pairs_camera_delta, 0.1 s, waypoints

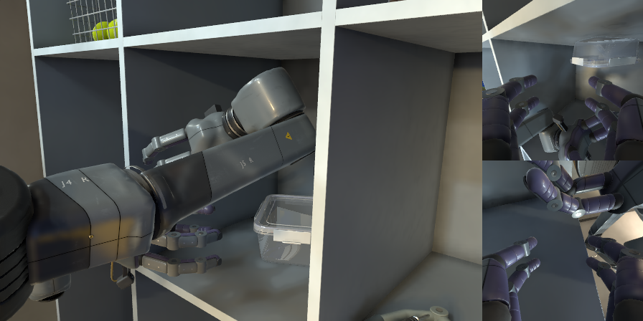R -126 18 749, -65 42 63, -70 -3 -71, 89, tips 22 -54 176, 22 54 176, -22 54 176, -22 -54 176. L -58 126 661, 99 -1 17, -17 -25 95, 90, tips 22 55 176, 22 -55 176, -22 -54 176, -22 54 176. Camera 367, 1 -98 -20

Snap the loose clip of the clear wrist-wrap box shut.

R: position x=-21 y=+3 z=-24 rotation rx=+0.8 ry=+0.4 rz=-3.1 grip=+1 thumb thumb_x=+0 thumb_y=+0 thumb_z=+0 index index_x=+0 index_y=+0 index_z=+0 middle middle_x=+0 middle_y=+0 middle_z=+0 ring ring_x=+0 ring_y=+0 ring_z=+0 | L: position x=-7 y=+6 z=-7 rotation rx=-0.3 ry=-0.4 rz=+0.2 grip=-1 thumb thumb_x=+0 thumb_y=+1 thumb_z=+0 index index_x=+0 index_y=+0 index_z=+0 middle middle_x=+0 middle_y=+0 middle_z=+0 ring ring_x=+0 ring_y=+0 ring_z=+0
